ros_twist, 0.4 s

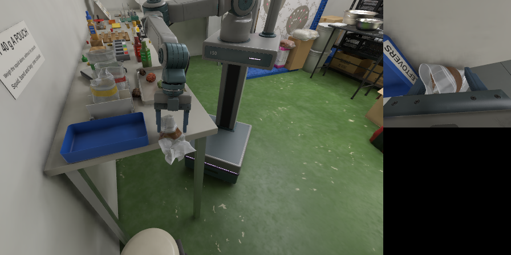R 657 -42 849, 29 6 -96, -49 87 -10, 74. Base. Camera 1029 191 1236, -69 -30 -66, -40 92 0

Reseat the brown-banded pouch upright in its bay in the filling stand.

twist: {linear: {x: 0.000, y: 0.000, z: 0.000}, angular: {x: 0.00, y: 0.00, z: 0.00}}
gripper: {position: 0.068}
cmd_vel: {linear: {x: 0.000, y: 0.000}, angular: {z: 0.000}}
